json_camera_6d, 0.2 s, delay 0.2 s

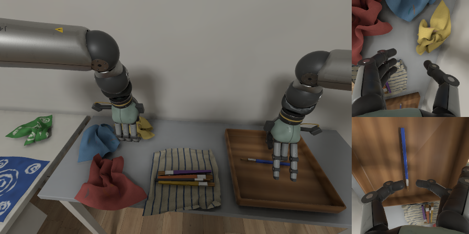R 326 122 583, -1 79 61, -10 61 -79, 22, tips 0 -21 129, 23 102 129, 0 18 131, -23 100 131. L -146 36 597, 2 56 83, 10 -83 55, 60, tips 0 40 145, 23 -38 147, 0 -38 147, -23 -38 147. Base. Camera 551, 0 -76 -65
{"right": {"position": [0.326, 0.122, 0.583], "rotation": [0.995, 0.064, -0.072, -0.096, 0.608, -0.788], "gripper": 0.022, "thumb": [0.000, -0.021, 0.129], "index": [0.023, 0.102, 0.129], "middle": [0.000, 0.018, 0.131], "ring": [-0.023, 0.100, 0.131]}, "left": {"position": [-0.146, 0.036, 0.597], "rotation": [-0.995, -0.076, 0.070, 0.102, -0.826, 0.554], "gripper": 0.060, "thumb": [0.000, 0.040, 0.145], "index": [0.023, -0.038, 0.147], "middle": [0.000, -0.038, 0.147], "ring": [-0.023, -0.038, 0.147]}, "base": [0.000, 0.000, 0.000]}

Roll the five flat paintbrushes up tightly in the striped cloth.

{"right": {"position": [0.329, 0.142, 0.608], "rotation": [0.993, 0.080, -0.090, -0.120, 0.605, -0.787], "gripper": 0.022, "thumb": [0.000, -0.021, 0.129], "index": [0.023, 0.103, 0.130], "middle": [0.000, 0.018, 0.131], "ring": [-0.023, 0.103, 0.128]}, "left": {"position": [-0.146, 0.036, 0.597], "rotation": [-0.995, -0.075, 0.071, 0.102, -0.826, 0.554], "gripper": 0.060, "thumb": [0.000, 0.040, 0.145], "index": [0.023, -0.037, 0.147], "middle": [0.000, -0.038, 0.147], "ring": [-0.023, -0.038, 0.147]}, "base": [0.000, 0.000, 0.000]}
